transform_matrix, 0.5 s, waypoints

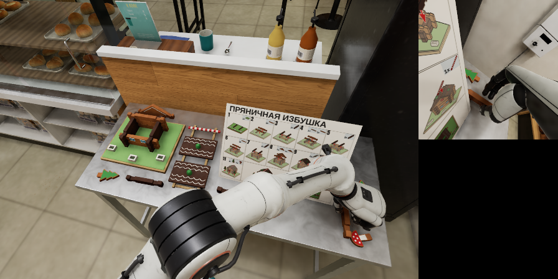R 360 -677 43, 0 0 -100, -24 -97 0, 26, tips 21 43 177, 34 90 178, 9 90 178, -14 57 94, -31 56 84. Base. Camera 95 -279 837, 60 5 -80, -3 -100 -9
matrix: 0.970 -0.244 0.005 0.360 -0.244 -0.970 -0.003 -0.677 0.005 0.001 -1.000 0.043; gripper: 0.026; thumb: 0.021 0.043 0.177; index: 0.034 0.090 0.178; middle: 0.009 0.090 0.178; ring: -0.014 0.057 0.094; little: -0.031 0.056 0.084
base: 0.000 0.000 0.000

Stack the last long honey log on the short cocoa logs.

matrix: 0.970 -0.243 0.006 0.359 -0.243 -0.970 -0.004 -0.676 0.007 0.002 -1.000 0.029; gripper: 0.006; thumb: 0.022 0.057 0.174; index: 0.033 0.080 0.177; middle: 0.009 0.081 0.176; ring: -0.014 0.057 0.091; little: -0.030 0.056 0.082
